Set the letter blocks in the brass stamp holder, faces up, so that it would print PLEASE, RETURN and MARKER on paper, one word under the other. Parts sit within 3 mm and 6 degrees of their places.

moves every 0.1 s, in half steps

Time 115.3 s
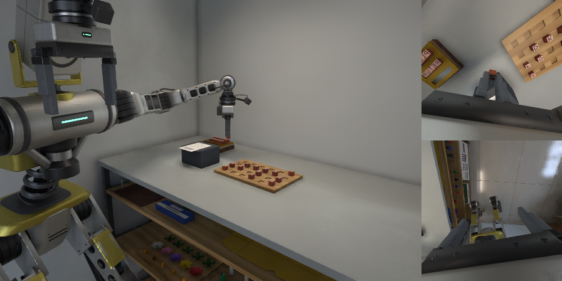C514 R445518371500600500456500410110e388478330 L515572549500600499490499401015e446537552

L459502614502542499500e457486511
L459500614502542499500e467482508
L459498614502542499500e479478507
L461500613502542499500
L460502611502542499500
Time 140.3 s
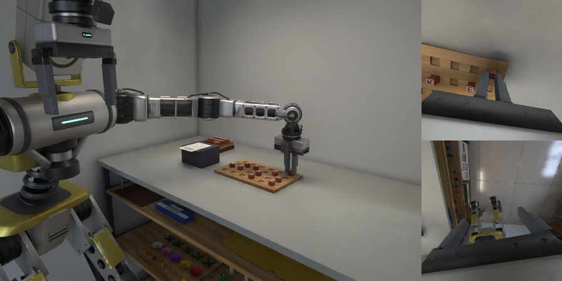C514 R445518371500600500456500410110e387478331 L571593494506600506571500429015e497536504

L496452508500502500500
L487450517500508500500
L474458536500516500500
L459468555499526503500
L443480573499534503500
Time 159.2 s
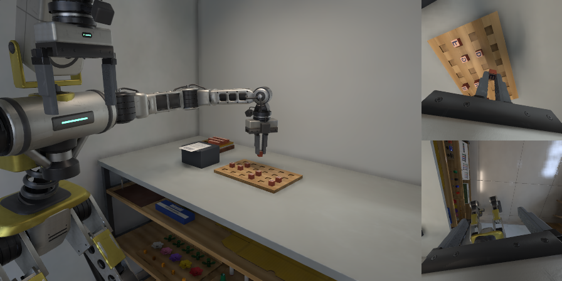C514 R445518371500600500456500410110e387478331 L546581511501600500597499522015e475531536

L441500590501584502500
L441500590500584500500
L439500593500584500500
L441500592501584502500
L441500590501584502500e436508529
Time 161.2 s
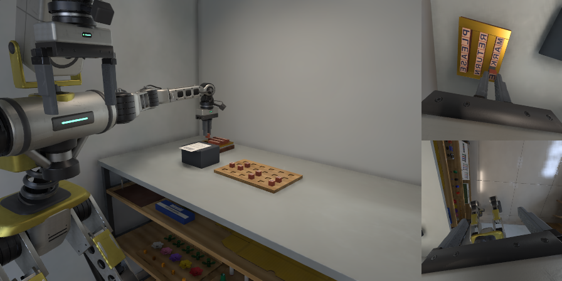C514 R445518371500600500456500410110e387478331 L494582591499600500433500426015e432533555

L500506500
L500504500
hold
hold
hold
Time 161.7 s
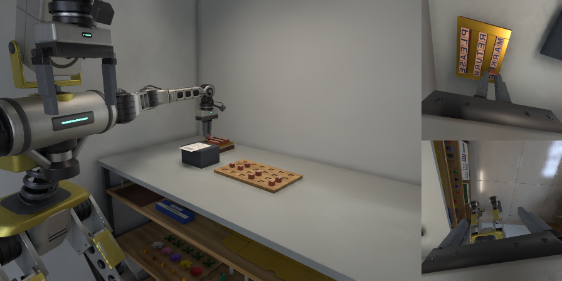C514 R445518371500600500456500410110e387478331 L494583591500600500433500426015e432534555

L502510499
L502518499
L502522499
L499520498e500512500
L501514497
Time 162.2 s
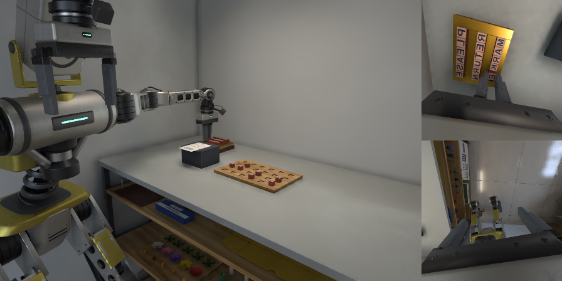C514 R445518371500600500456500410110e387478331 L494588591500600500433500426015e432535555

L503510497
L503508497
L504506499
L502504499
hold
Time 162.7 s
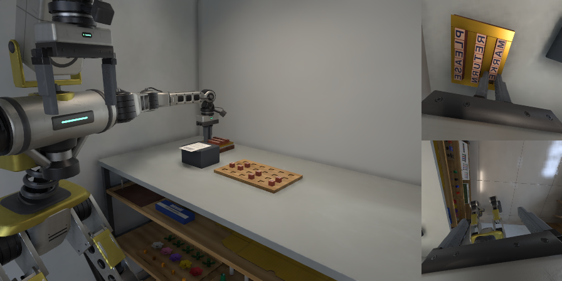C514 R445518371500600500456500410110e387478331 L494589591500600500433500426015e432536555

hold
L500500500500500500510
hold
hold
hold
L500498500
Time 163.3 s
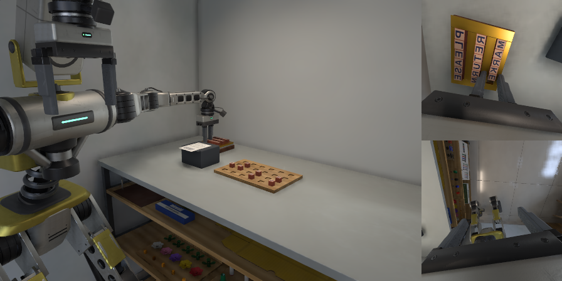C514 R445518371500600500456500410110e387478331 L495589591500600500433500426025e432536555

L500482500
L501464497
L505456484
L512456467
L522460445
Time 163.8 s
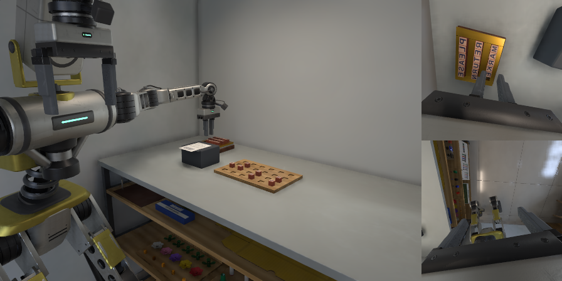C514 R445518371500600500456500410110e387478331 L496580586500600500433500426025e432534555

L531466421e506500500
L539474399e510504499
L545480385500502500500e520504498
L548490380
L547498378498502501500
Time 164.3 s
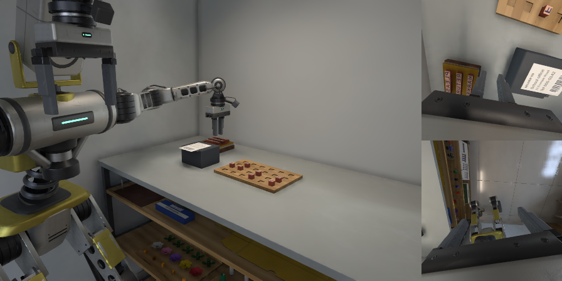C514 R445518371500600500456500410110e387478331 L506574561500600501432501427025e436534554

L547502378
L547502378
L547500378
L548500380499502498500
L548500380
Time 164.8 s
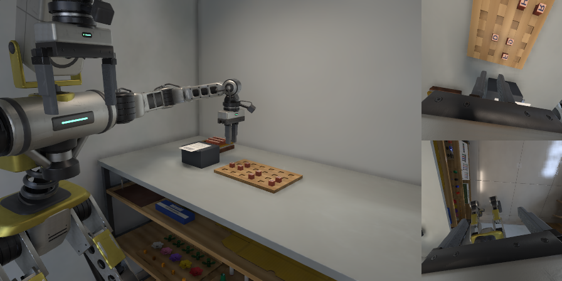C514 R445518371500600500456500410110e387478331 L520575525500600501431501428025e451532551

L547502378498502501500
L549510377498502501500
L548520382500502500500
L542536394e570498450
Re499496498 L533548412e557498455
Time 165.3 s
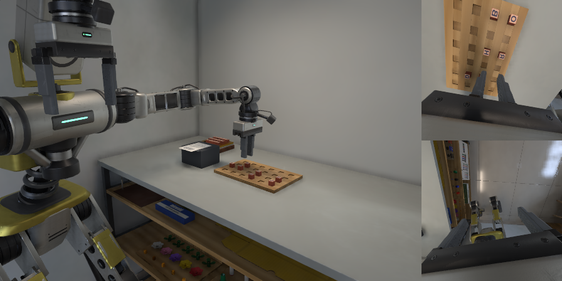C514 R445518371500600500456500410110e387478331 L532580494499600501430500428025e473532538

L524548438
L516538459499502498500
L510526478
L505516490
L503508497
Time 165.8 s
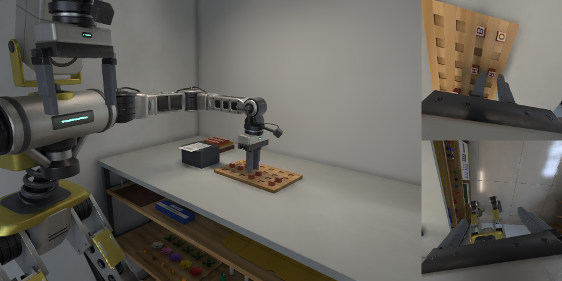C514 R445518371500600500456500410110e387478331 L535588486500600501430500429025e480533532

L500506500
hold
hold
hold
L500512500
L498524501
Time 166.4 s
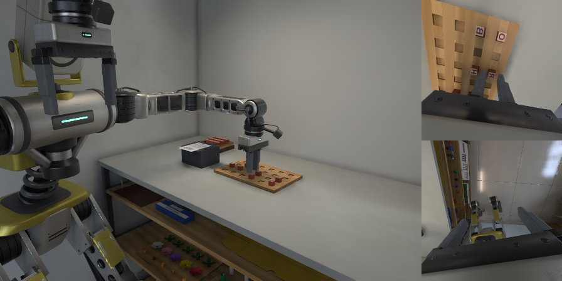C514 R445518371500600500456500410110e387478331 L535589486500600501430500429025e480533532

L498526501
L500520500
L500514500
hold
hold
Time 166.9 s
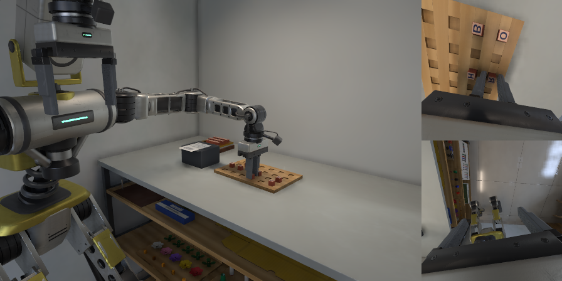C514 R445518371500600500456500410110e387478331 L535594486500600501430500429025e480534532

hold
L500498500500500500475
hold
hold
hold
L500490500
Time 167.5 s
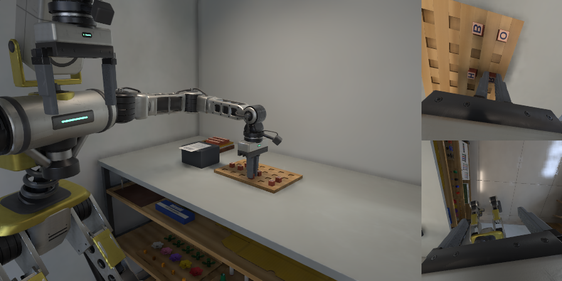C514 R445518371500600500456500410110e387478331 L535594486500600501430500429015e480534532

L500468500
L497450505500494500500
L493440517500484500500
L484440536500470500500
L476442558500452500500
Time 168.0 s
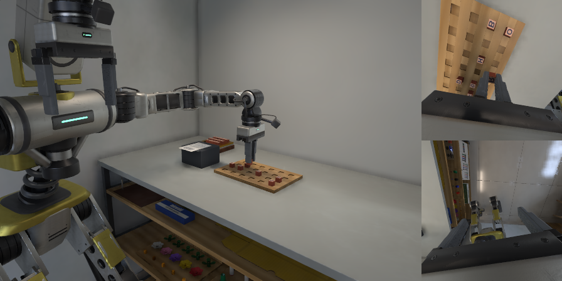C514 R445518371500600500456500410110e387478331 L532580492500600501442501419015e477532535

L470448577500436500500
L464456591498424501500
L458470599499416503500
L459484601501414502500
L458496599503414501500e434510536
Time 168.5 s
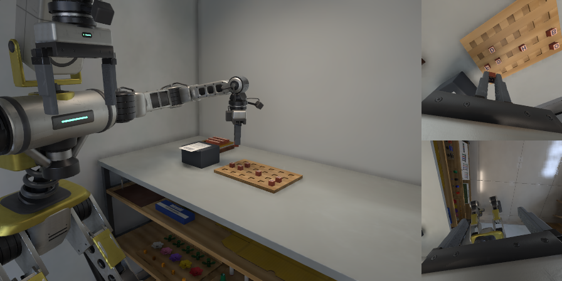C514 R445518371500600500456500410110e387478331 L523572516500600500511500401015e461531546

L459500601502414499500e433512532
Re501502502 L459500601500414500500e435514525
L459498601500414500500
L459500601500414500500
L459500601501414502500
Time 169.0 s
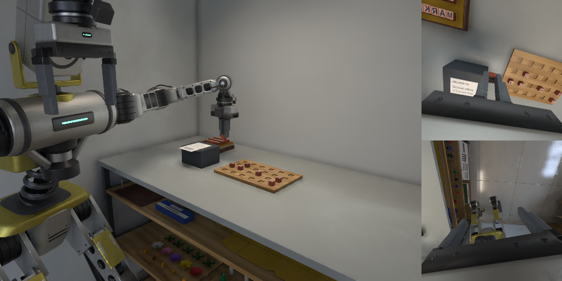C514 R445518371500600500456500410110e387478331 L513572541500600500574500433015e443533553

L458500599501414502500
L458500599502416499500
Re500498500 L459500601502416499500e458480505
L461500601500414500500
L461500601500414500500
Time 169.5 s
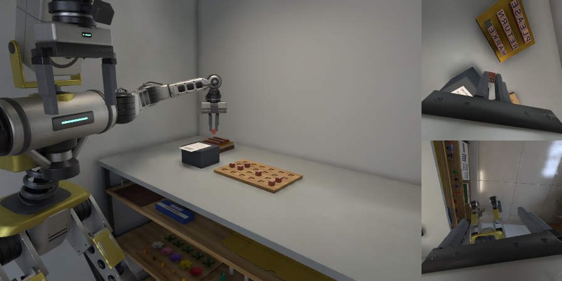C514 R445518371500600500456500410110e387478331 L501572570500600499599500514015e432530555

L459500601502414499500
L461510594503420501500
L467526580502432499500e496508501
L475540560502448499500
L484546541500466500500
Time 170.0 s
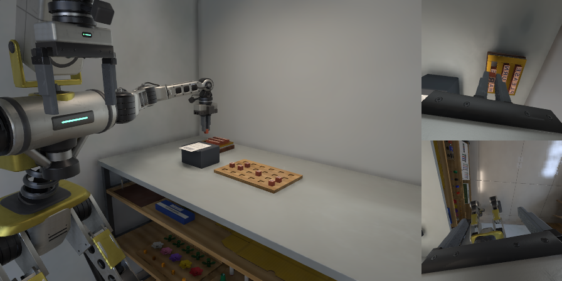C514 R445518371500600500456500410110e387478331 L492578592500600500572500569015e430531555

L491540524500480500500
L497524511500490500500
L499512504
L500508500
L499506498
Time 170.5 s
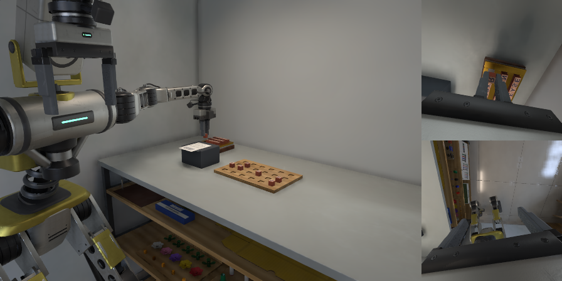C514 R445518371500600500456500410110e387478331 L491583594500600500567500574015e431532555

L499504498
hold
hold
hold
L500508500
L502516499503500501500
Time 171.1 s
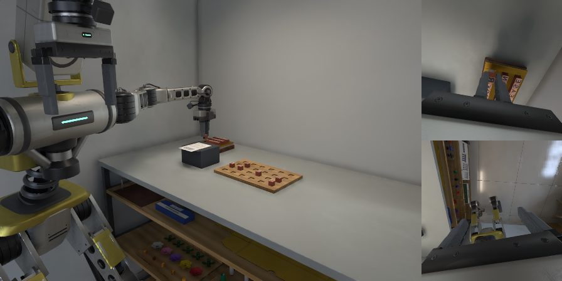C514 R445518371500600500456500410110e387478331 L491585594500600500568500574015e430532555

L504516499
L503512497
L502512499
L500514500
L498514501
